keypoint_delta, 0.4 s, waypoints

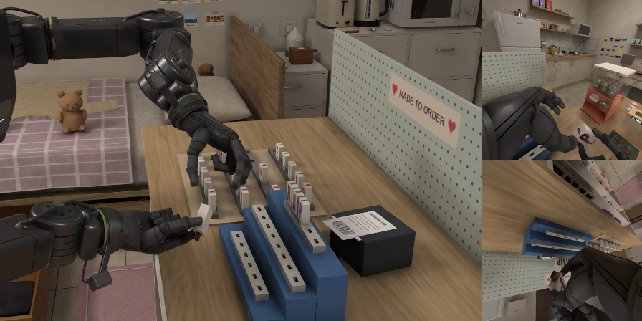R -59 433 795, 96 -25 13, 9 71 70, 16, tips 12 19 104, 12 57 105, 5 38 53, -9 36 47, -18 35 43. L -35 381 845, -6 70 -71, -99 2 11, 49, tips 12 -9 104, 20 -73 105, 5 -69 105, -9 -34 55, -18 -33 50. Base. Camera 627, 0 38 92, 100 -1 0

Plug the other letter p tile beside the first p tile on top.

R500500501501510510499489489t501509498i501491498m500500500r500500500l500500500 L492518482512500498490501501t501493500i500508500m500506500r500499500l500500500 B500500500
